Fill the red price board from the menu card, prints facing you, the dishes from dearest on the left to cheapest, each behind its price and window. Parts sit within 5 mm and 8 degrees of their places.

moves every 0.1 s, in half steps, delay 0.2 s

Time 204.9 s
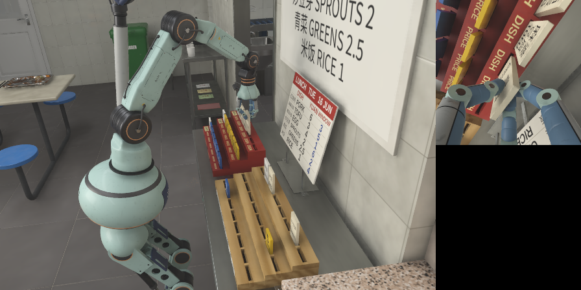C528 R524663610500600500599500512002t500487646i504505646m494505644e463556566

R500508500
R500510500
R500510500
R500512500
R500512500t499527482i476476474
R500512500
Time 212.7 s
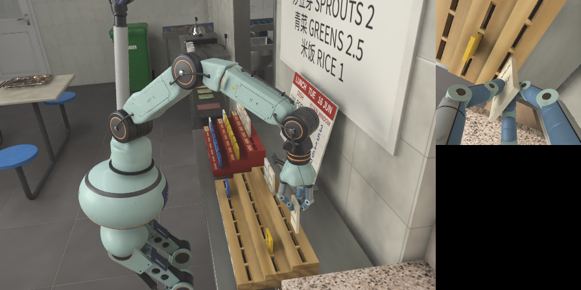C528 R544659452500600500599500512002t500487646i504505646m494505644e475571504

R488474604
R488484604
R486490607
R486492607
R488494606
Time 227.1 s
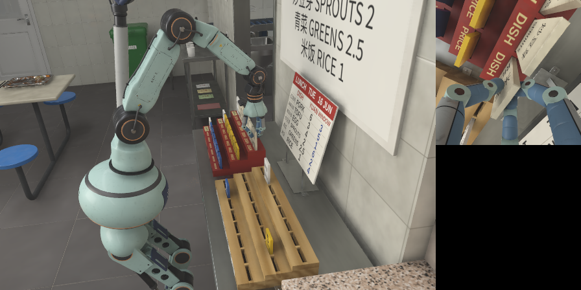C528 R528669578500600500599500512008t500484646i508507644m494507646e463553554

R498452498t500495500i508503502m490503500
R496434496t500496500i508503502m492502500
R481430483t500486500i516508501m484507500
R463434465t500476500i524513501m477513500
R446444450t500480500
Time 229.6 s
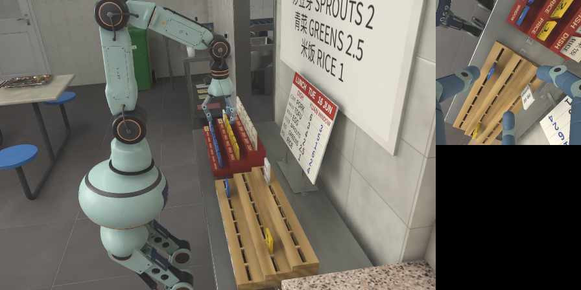C528 R496634548500600500599500512079t500452646i541524647m459524646e416538540

hold
hold
hold
hold
hold
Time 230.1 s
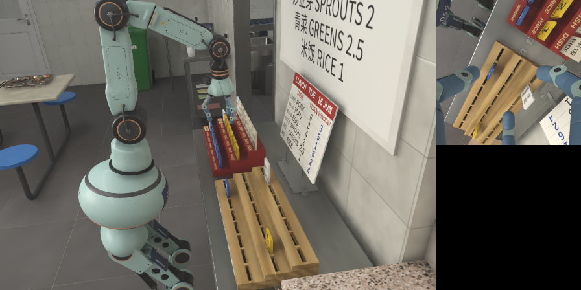C528 R496634548500600500599500512079t500452646i541524647m459524646e416538540

done
